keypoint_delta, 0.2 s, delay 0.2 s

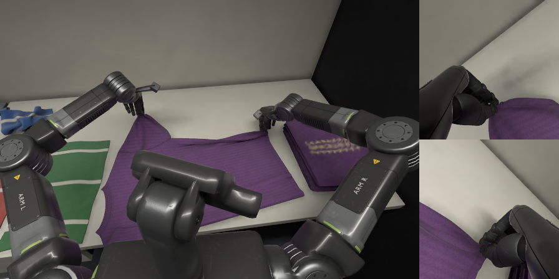R 222 669 660, 0 100 0, -23 0 97, 0, tips 15 40 124, 22 51 126, 2 48 125, -12 47 122, -28 49 109. L -273 593 672, 0 100 0, 17 0 -98, 0, tips 14 -41 125, 22 -52 126, 3 -51 125, -13 -47 122, -27 -49 109. Base. Camera 1525, 0 75 67, 100 0 0

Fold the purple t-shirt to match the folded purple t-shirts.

R500509506t505535481i496478489m503491495r500500500l500500500 L497540523499499501499499501t505463480i497523489m502510495
